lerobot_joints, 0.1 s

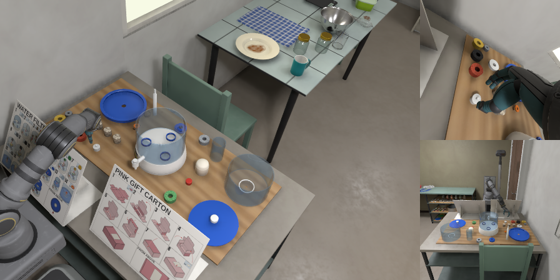R joints 9 52 35 89 -11 22 -38, 532 216 106, -5 -7 -100, 55 83 -9, 41, tips 12 13 104, 20 66 105, 6 67 106. Torso joints 579. Base. Camera -45 -706 1317, 57 34 -75, 62 -78 11
{"j1.pos": 8.6, "j2.pos": 51.9, "j3.pos": 35.0, "j4.pos": 89.3, "j5.pos": -10.6, "j6.pos": 21.6, "j7.pos": -37.9, "grip.pos": 51, "thumb_x.pos": 12.4, "thumb_y.pos": 13.0, "thumb_z.pos": 104.3, "index_x.pos": 20.0, "index_y.pos": 66.0, "index_z.pos": 105.1, "middle_x.pos": 5.6, "middle_y.pos": 66.5, "middle_z.pos": 105.5, "t1.pos": 579.1, "forward.pos": 0.0, "left.pos": 0.0, "turn_left.pos": 0.0}

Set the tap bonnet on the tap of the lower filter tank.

{"j1.pos": 14.5, "j2.pos": 65.0, "j3.pos": 42.1, "j4.pos": 81.5, "j5.pos": -13.3, "j6.pos": 22.6, "j7.pos": -52.2, "grip.pos": 50, "thumb_x.pos": 12.6, "thumb_y.pos": 12.7, "thumb_z.pos": 104.3, "index_x.pos": 20.0, "index_y.pos": 66.1, "index_z.pos": 105.1, "middle_x.pos": 5.5, "middle_y.pos": 66.5, "middle_z.pos": 105.5, "t1.pos": 579.2, "forward.pos": 0.0, "left.pos": 0.0, "turn_left.pos": 0.0}
